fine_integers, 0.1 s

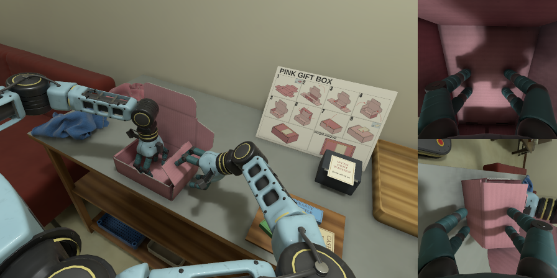R 477 -126 91, 1 79 -62, 1 62 79, 65, tips 19 -41 131, 19 41 131, -19 41 131, -19 -41 131. L 485 29 17, 0 0 -100, 100 -1 0, 54, tips 19 35 131, 19 -35 131, -19 -35 131, -19 34 131. Base. Camera 63 -389 614, 70 34 -63, 48 -88 5
47727,-12555,9115,220,28213,13724,6531,1874,-4091,13109,1857,4060,13117,-1857,4060,13130,-1857,-4078,13144,48502,2900,1726,-22319,-22088,-17,5386,1861,3515,13109,1857,-3491,13115,-1857,-3522,13103,-1857,3435,13090,0,0,0

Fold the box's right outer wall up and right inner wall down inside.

47746,-9588,8249,207,29088,11709,5304,1874,-3491,13009,1857,3160,13017,-1857,3160,13030,-1857,-3278,13044,48495,2911,862,-22362,-22097,13,5974,1845,3593,13136,1857,-3988,13170,-1857,-3245,13111,-1857,3635,13090,-5,-4,4
